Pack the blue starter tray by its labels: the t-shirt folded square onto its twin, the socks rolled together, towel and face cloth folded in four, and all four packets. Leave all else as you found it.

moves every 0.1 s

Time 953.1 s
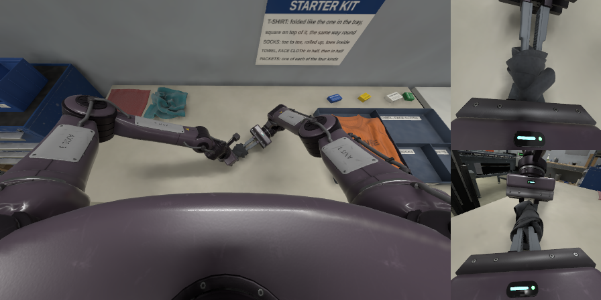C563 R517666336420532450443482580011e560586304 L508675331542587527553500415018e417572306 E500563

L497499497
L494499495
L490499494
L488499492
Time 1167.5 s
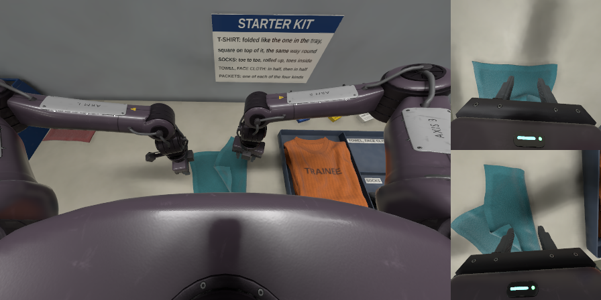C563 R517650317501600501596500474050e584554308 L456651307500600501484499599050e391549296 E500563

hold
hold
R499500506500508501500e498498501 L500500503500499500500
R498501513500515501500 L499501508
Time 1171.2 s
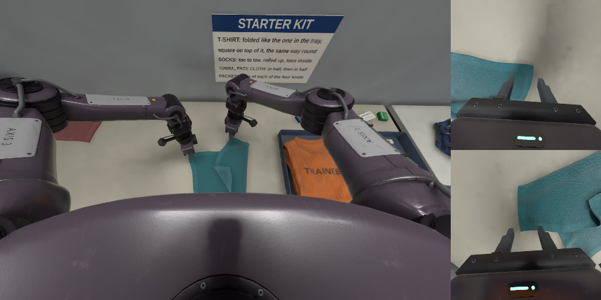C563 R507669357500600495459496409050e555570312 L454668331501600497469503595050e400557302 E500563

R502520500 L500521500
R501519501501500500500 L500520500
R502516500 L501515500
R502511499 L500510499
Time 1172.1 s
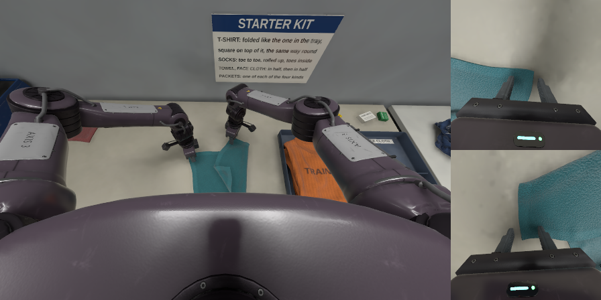C563 R507678357500600496459496409050e551575310 L454677332500600496469504595050e403563303 E500563

hold
R501500498 L500500499
R501501498 L500501499
R501502498
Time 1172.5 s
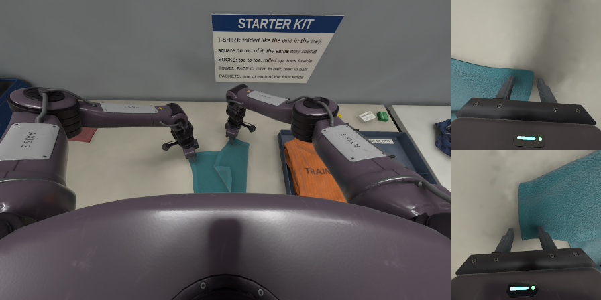C563 R507678357500600496459496409050e551575310 L454678332500600496469504595050e403563303 E500563

L501501499
R501501498 L501502499
L501502499
L501501499
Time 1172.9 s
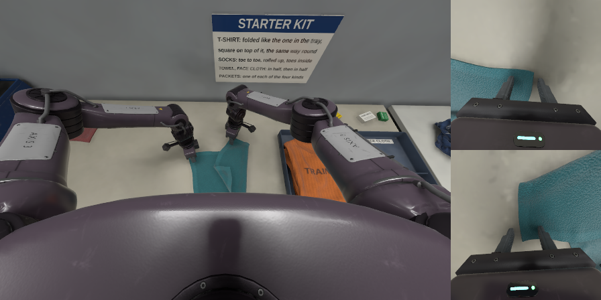C563 R507679357500600496459496409050e550576310 L454679332500600496469504595050e404564303 E500563

R501500498
hold
R501501498500500500492 L501500498500499500493
R500501497 L501500497
R499500495500500500484 L501500496500500500485
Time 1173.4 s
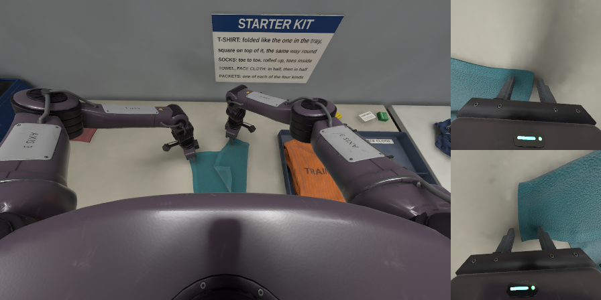C563 R507679357500600496459496409041e550576310 L454679331501600496468504595041e404564303 E500563

R499500494 L502500495
R500501495501500500491 L502500495500500501490
R499501495 L502501495
R500501495500500500493 L501501496500500500494
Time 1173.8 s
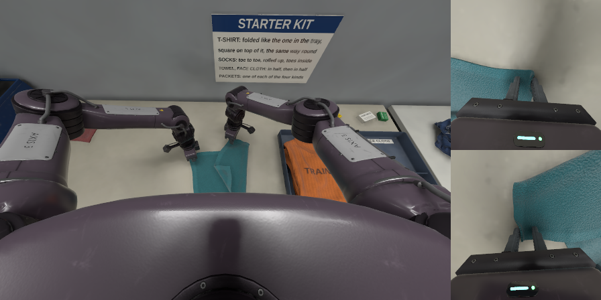C563 R506679356500600496459496409020e551576310 L455679330500600496468504595020e404564303 E500563

R500501494 L502501495
R500501494500501499492 L501501495501500500492
R499502494 L502501494
R500502494500500500494 L501502495500500500494
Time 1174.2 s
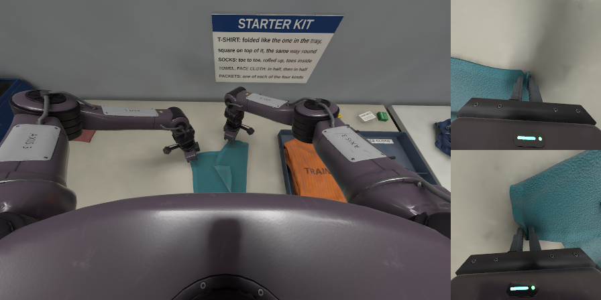C563 R505679354500600496458496409006e551576310 L456679328501600497468503595007e403564302 E500563

R499502493500500500494 L502502494499500500494
R500502495500500500500 L501502494
R500502495 L501501495
R500502496
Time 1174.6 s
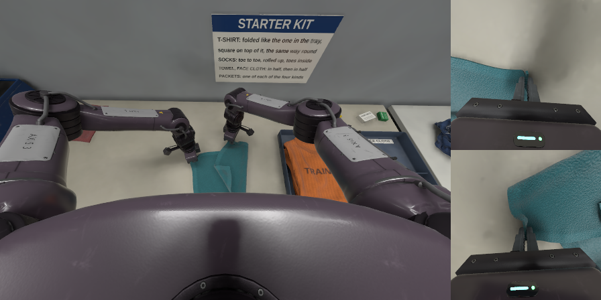C563 R505679353500600496458496409004e552576310 L456679327501600496468504595006e403564302 E500563

R500502496500500500490 L500502498500500501490
hold
hold
R501502498
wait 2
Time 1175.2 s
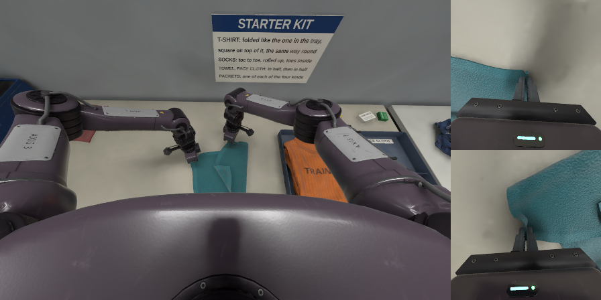C563 R505679353500600496458496409004e553576310 L456679327500600496468504595005e403565303 E500563

R501497497501496500500 L500497498501501500500
R502491497502492500500 L499491498502502500500
R503484497503487500500 L499484498503502500500
R503478497504484500500 L499478499504502500500
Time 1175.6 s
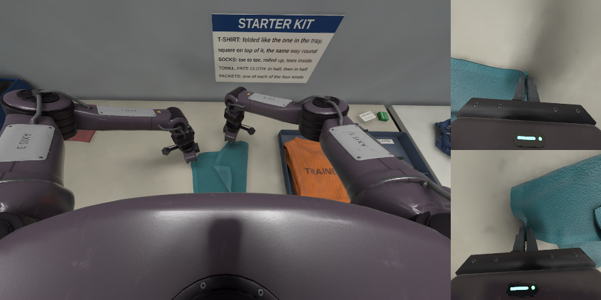C563 R505676352500600498466498406003e557574310 L456676326500600498470502595005e401562301 E500563

R504478496505483500500 L499478499505502500500
R504480496505482500500 L498480498505502500500
R504483497504482499500 L498483499504502501500
R503485498502482498500 L499485500503502501500
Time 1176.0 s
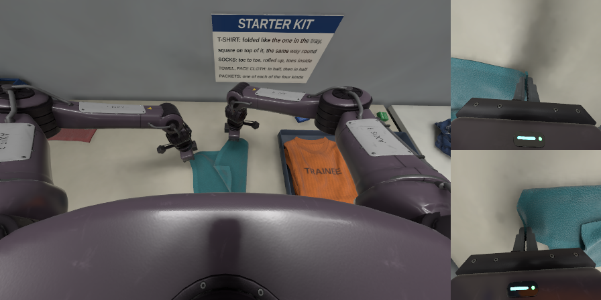C563 R506667351500600505492505400003e564568312 L455667326500600505472495596005e396558299 E500563

R503486498502482498500 L498486501502502500500
R504487497502482498500 L498487500502502500500
R505488497502482498500 L498488499502501501500e498491500
R505489497502482498500 L498488499502501501500
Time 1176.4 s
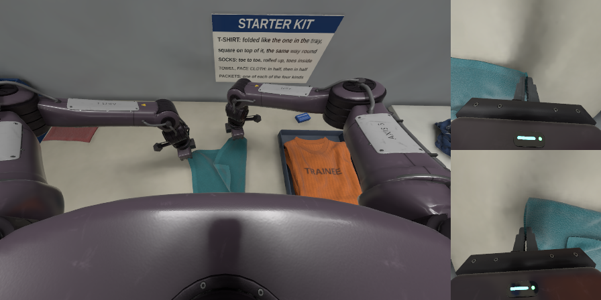C563 R508662351501600508519508402003e567564312 L454662327500600509475492596004e394555298 E500563

R505489497502482498500 L498489500502502500500
R506489497502482498500e506486501 L498490501503502500500
R505489498502482498500 L497490501503502501500
R505490497502482498500 L497490501502502501500
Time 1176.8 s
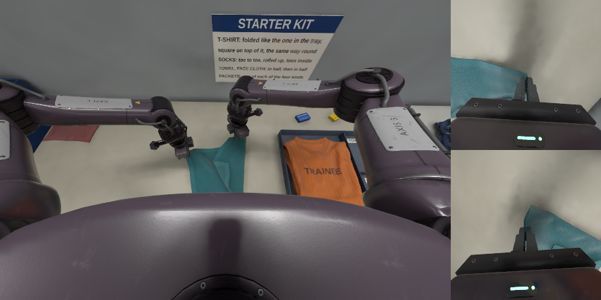C563 R510657350501599512549510413003e570558312 L452657327499599513478487597004e392552296 E500563

R506491497502482498500 L497490501502501500500
R506490497503482498500 L498490500502501500500
R506490497503482498500 L497490501503502501500
R506490497502482498500 L497490501503502501500
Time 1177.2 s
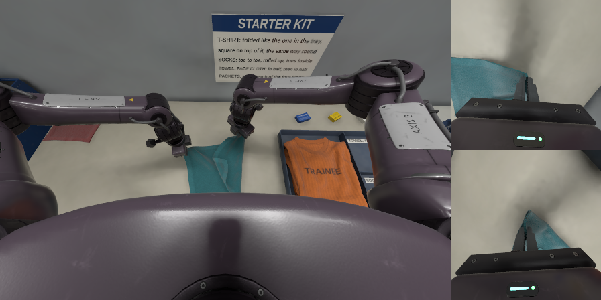C563 R512653349501599517571511430003e574554312 L451653328499599516480484597004e390550294 E500563

R506490497502482498500 L497489501502501500500
R506489497502482498500 L497489501502501500500
R505488497502483497500 L498489501502502501500
R506488498503483497500 L497488501503502501500
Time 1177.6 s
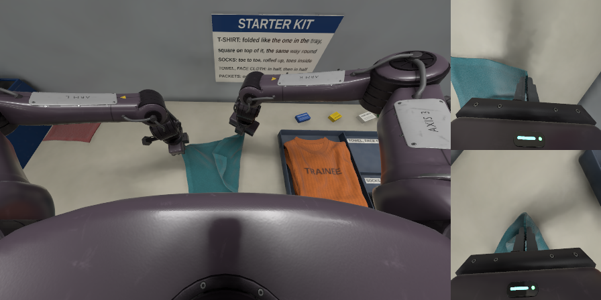C563 R514648348499598519587510452003e578549311 L449648329499598519483481597004e388548292 E500563

R506488497503482496500 L497487501
R505488497502483496500 L497488501502501500500
R504492498501490497500 L499493501
R502497499
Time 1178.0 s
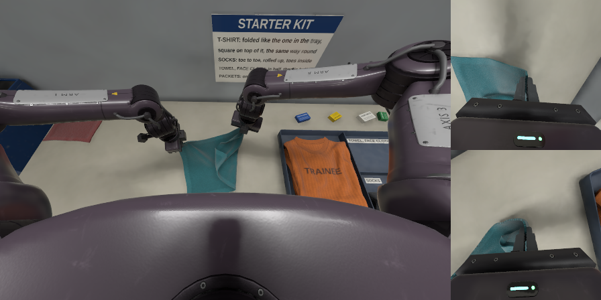C563 R516644348500597522596507472003e580545310 L448644330499598522484478596004e385546290 E500563

L501499499
hold
L500499499501500500500
R501499498500499500500
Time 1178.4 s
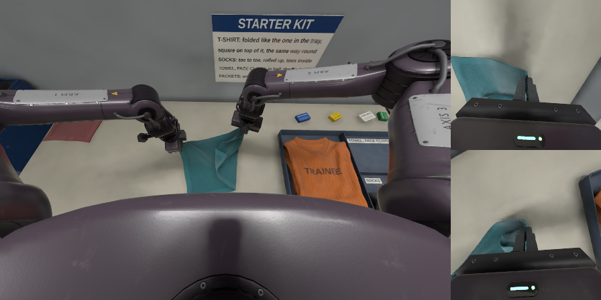C563 R516644348500597522596506473003e580545310 L448644330499597522484478596004e385546290 E500563

R503494498501493498500e499493500 L499495499501501501500
R505489498502486496500e501488499 L498489501502501501500e500492499
R506487497503483496500e503488498 L497486502503501501500
R507487496503483495500 L497487502503502501500
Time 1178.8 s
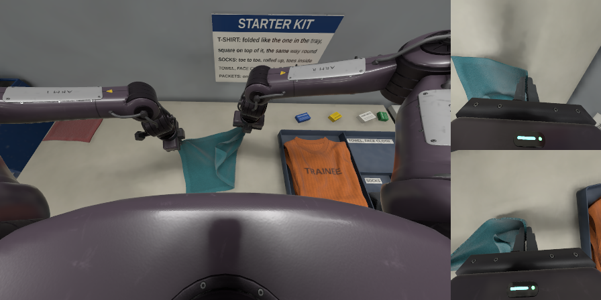C563 R518640347500597525599502490003e581541309 L447640331498597525485475596004e385544289 E500563

R507486497503483495500 L497487502503502501500
R507487497502482495500 L496486503
R507487497502482495500 L496486503502501500500
R507486498502483495500 L497486503503502500500
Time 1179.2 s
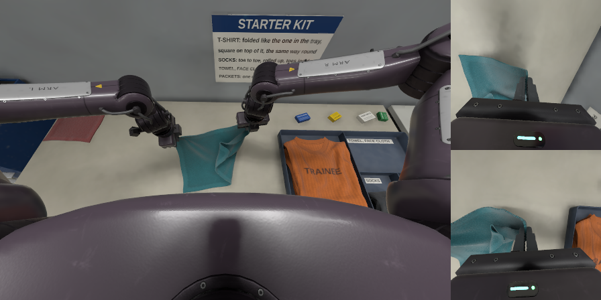C563 R521635346500596529598495517003e585536307 L445635333498596528488472595003e382542287 E500563

R506486497502483495500 L497486503503502501500
R506486496503483496500 L497486503503501501500
R507486497503483496500 L497486502503501501500
R507486497502482495500 L497486502503502501500
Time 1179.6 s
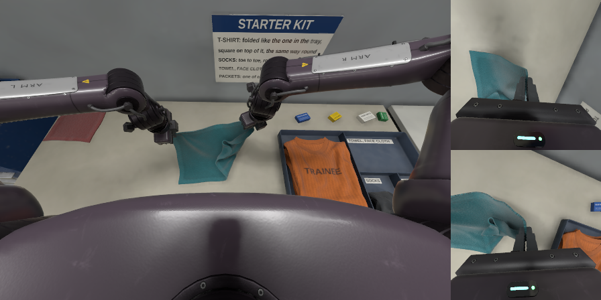C563 R523629346499595533590487541003e589532304 L443629334498595532490468594003e381540284 E500563

R506486497502482494500e506487493 L497486503503502501500
R505486497503483494500e503488494 L497486503
R505486498503484494500e504489494 L496485503503501501500
R506486498503484493500 L496485503503502501500
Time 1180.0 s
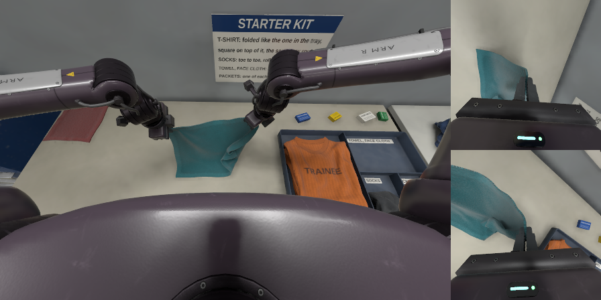C563 R526623345498593536575477562003e591526301 L442623336498593536493464593003e379538281 E500563

R506485497503484493500 L497485503503502501500
R506485497503484493500 L497485503503501501500
R506485497503483492500 L497485503503501501500
R505485497503483492500 L497485503503501501500
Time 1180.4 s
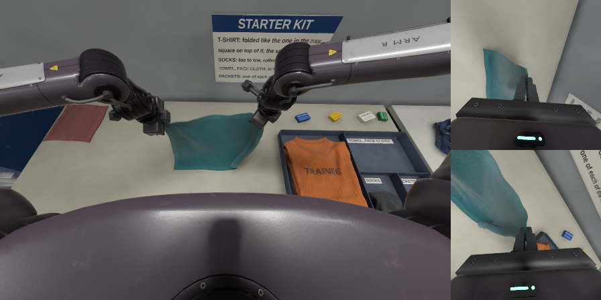C563 R528617344499592540554467577003e593522298 L440617338497592540495460592003e378537279 E500563

R505485497503484493500 L497485503503501501500
R505485497503484493500 L497485503503502501500
R505485497503483493500 L497484503503502501500
R505485498503484493500 L497484503503501501500
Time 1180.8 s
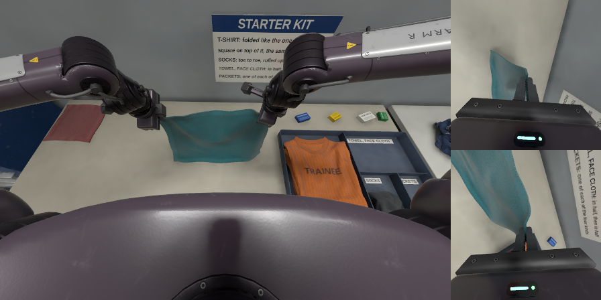C563 R530610344499590544529458586003e596518294 L438610340497590544498456590003e376536276 E500563

R505485497503484493500e505491490 L498485503503501500500
R505484497503484493500 L498485503503501500500e499493495
R504487497502487494500 L497487502503501501500e500494497
R503491498502490495500 L498489502
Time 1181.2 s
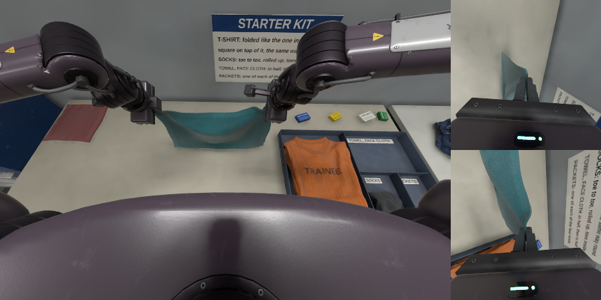C563 R532604343497588547505453588003e599515289 L437604341497588547499453588003e375533274 E500563

R502495499
L500498500
R501499499500500500500
hold
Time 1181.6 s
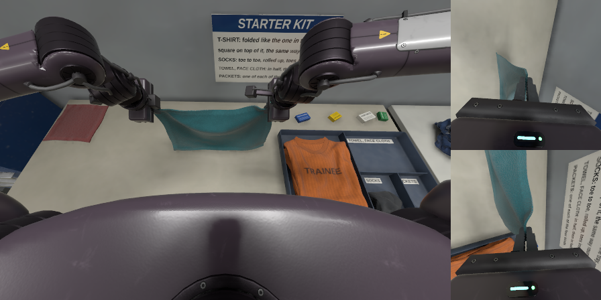C563 R532603343497588548500452588003e600514288 L437603342497588547500452588003e375533274 E500563

R500499498
hold
hold
L501499498
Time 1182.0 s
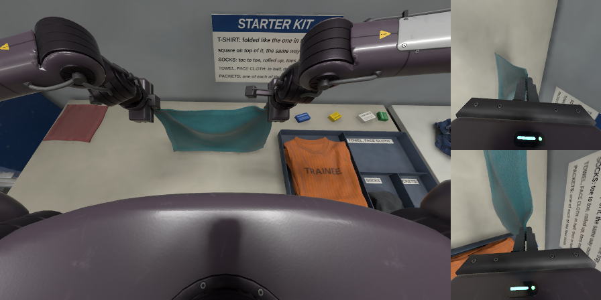C563 R532603343497588548500452588003e600514289 L437603342497588548500452588003e375533274 E500563

hold
L501499498501501500500
R500499498
L500499499
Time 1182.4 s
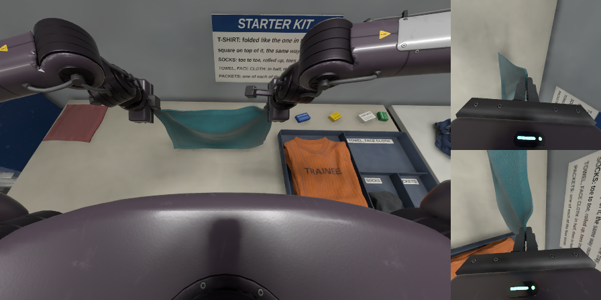C563 R532603343497588548500452588003e599514289 L437603342498588548500452588003e375534273 E500563

hold
hold
hold
hold
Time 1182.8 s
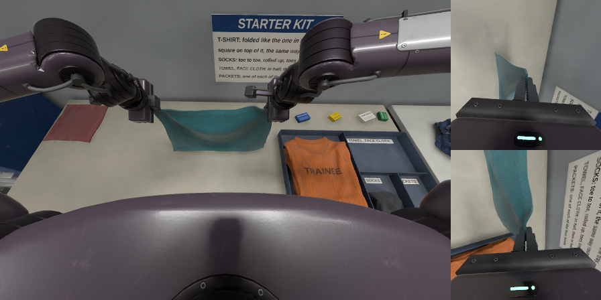C563 R532603343497588548500452588003e599514289 L437603342498588548500452588003e375534273 E500563

hold
hold
hold
hold
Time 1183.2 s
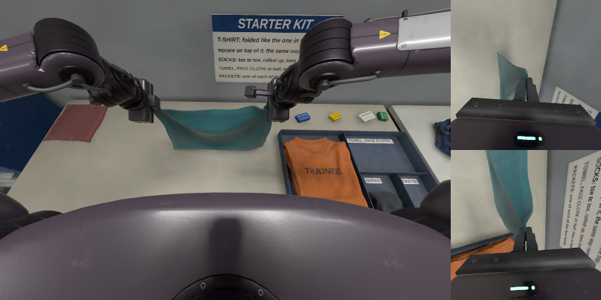C563 R532603343497588548500452588003e599514289 L437603342498588548500452588003e375534273 E500563

hold
hold
hold
hold
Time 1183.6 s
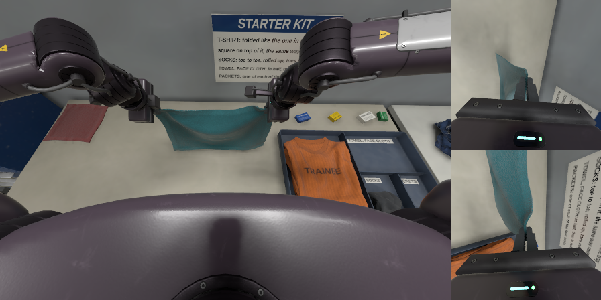C563 R532603343497588548500452588003e599514289 L437603342498588548500452588003e375534273 E500563

hold
hold
hold
hold
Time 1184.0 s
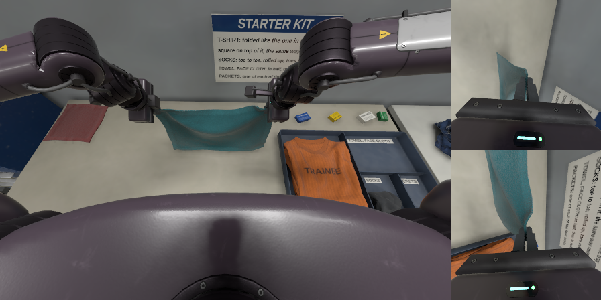C563 R532603343497588548500452588003e599514289 L437603342498588548500452588003e375534273 E500563

hold
hold
hold
hold
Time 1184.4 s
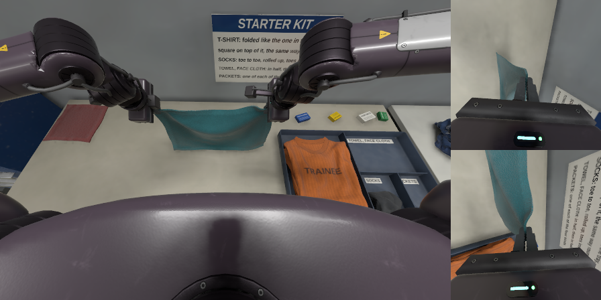C563 R532603343497588548500452588003e599514289 L437603342498588548500452588003e375534273 E500563

hold
hold
hold
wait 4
R501499499 L497499499
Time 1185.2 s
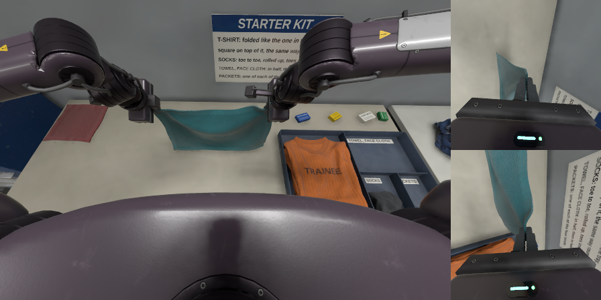C563 R532603343497588548500452588003e599514289 L437603342498588548500452588003e375534273 E500563

R501499500 L494499500
R500499501 L490499500
R500500501 L488499501
R500500501 L489499501
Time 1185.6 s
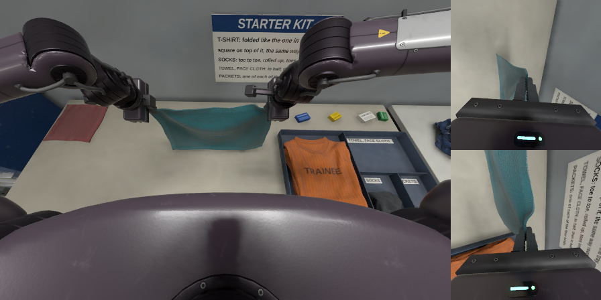C563 R532603344497588548500452588003e599514289 L433603342498588548500452588003e373535270 E500563

L493499501
L497499500
hold
hold
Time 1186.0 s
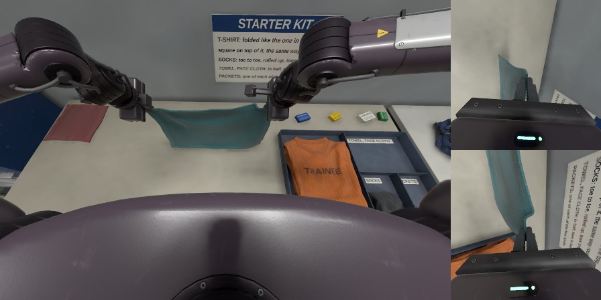C563 R532603344497588548500452588003e599515289 L431603343498588548500452588003e372536268 E500563

R501499499
hold
R501499499
hold
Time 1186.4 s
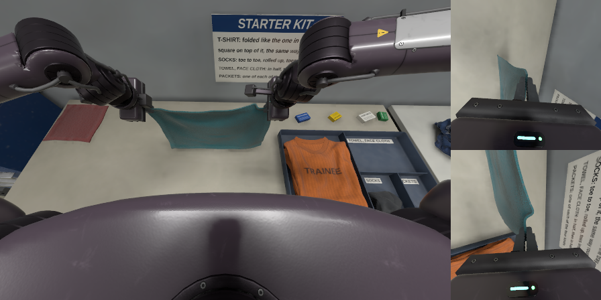C563 R532603344497588548500452588003e599515289 L431603343498588548500452588003e372536268 E500563

hold
R501499499
hold
R501499499
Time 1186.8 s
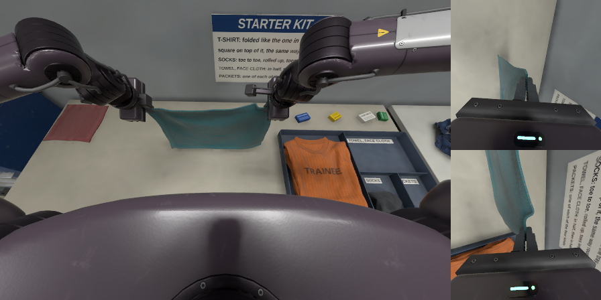C563 R532603344497588548500452588003e599515289 L431603343498588548500452588003e372536268 E500563

hold
hold
hold
hold
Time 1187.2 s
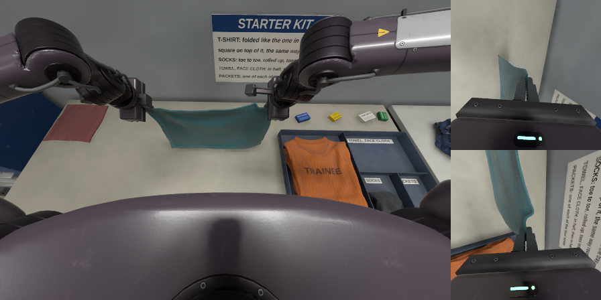C563 R532603344497588548500452588003e599515289 L431603343498588548500452588003e372536268 E500563

hold
hold
hold
hold
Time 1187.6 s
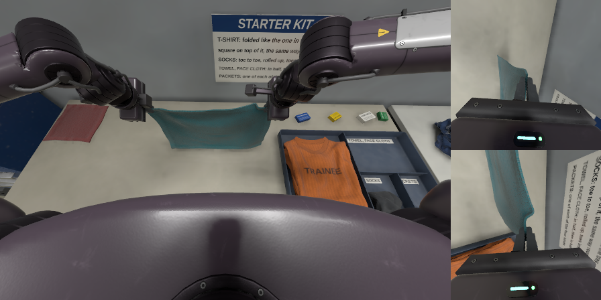C563 R532603344497588548500452588003e599515289 L431603343498588548500452588003e372536268 E500563

hold
hold
hold
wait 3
R501500499 L500500499
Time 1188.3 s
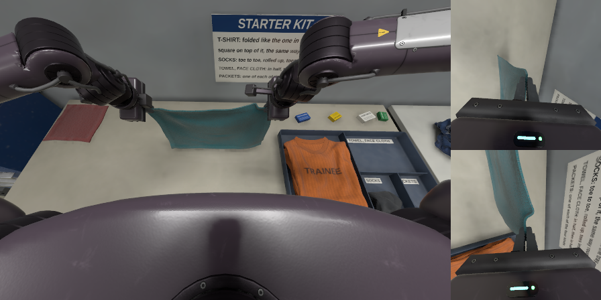C563 R532603344497588548500452588003e599515289 L431603343498588548500452588003e372536268 E500563

R501505502 L501504502
R500511505499500500500 L501510505499500500500
R500516504 L501516504498500500500
R500519499498499500500 L501520499498500500500
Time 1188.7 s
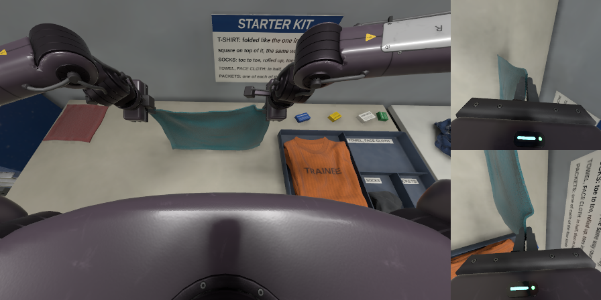C563 R532607346497588547500453588003e598517291 L431607345498589546500454589003e373537271 E500563

R500519489 L501519488
R501517479499500500500 L501516479499500500500
R501516473498500500500 L501515473498500500500
R501515473e498503503 L500515473
